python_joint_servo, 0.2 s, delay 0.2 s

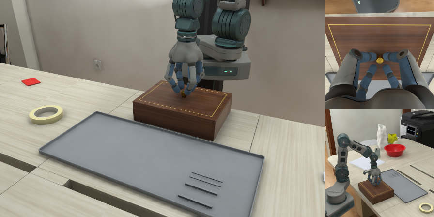R joints -29 65 2 132 -1 45 -61, 433 -81 110, 2 0 -100, 90 43 2, 31, tips 0 -25 157, 25 0 158, 0 25 157, -25 0 157. Torso joints 535. Base. Camera 1268 -64 465, -88 -9 -46, -11 99 1
arm.servo_j([-0.506, 1.139, 0.039, 2.308, -0.019, 0.782, -1.060])
arm.gripper.move(0.031)
arm.move_thumb(0.000, -0.025, 0.157)
arm.move_index(0.025, 0.000, 0.158)
arm.move_middle(0.000, 0.025, 0.157)
arm.move_ring(-0.025, 0.000, 0.157)
torso.move(0.535)
base.move(0.000, 0.000, 0.000)

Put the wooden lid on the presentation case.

arm.servo_j([-0.475, 1.263, -0.231, 2.346, -0.170, 0.811, -1.093])
arm.gripper.move(0.075)
arm.move_thumb(0.000, -0.047, 0.157)
arm.move_index(0.046, 0.000, 0.158)
arm.move_middle(0.000, 0.047, 0.157)
arm.move_ring(-0.047, 0.000, 0.157)
